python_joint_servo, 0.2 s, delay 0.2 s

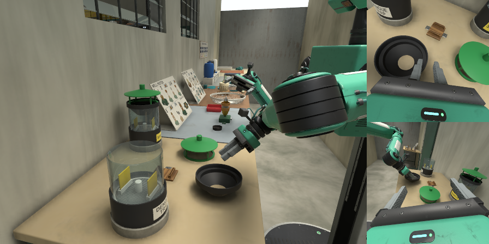R joints 2 30 20 135 -78 70 -57, 438 -224 1112, 42 91 -7, 84 -36 40, 110. L joints 91 38 -117 135 25 -93 -62, 511 165 934, 75 14 -65, 18 -98 0, 27. Torso joints 639. Base. Camera 567 873 1290, 12 -94 -32, -99 -12 -1
right.servo_j([0.031, 0.521, 0.348, 2.365, -1.367, 1.217, -1.000])
right.gripper.move(0.110)
left.servo_j([1.589, 0.661, -2.048, 2.361, 0.439, -1.617, -1.090])
left.gripper.move(0.027)
torso.move(0.639)
base.move(0.000, 0.000, 0.000)

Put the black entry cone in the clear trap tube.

left.servo_j([1.559, 0.661, -2.066, 2.277, 0.403, -1.552, -1.104])
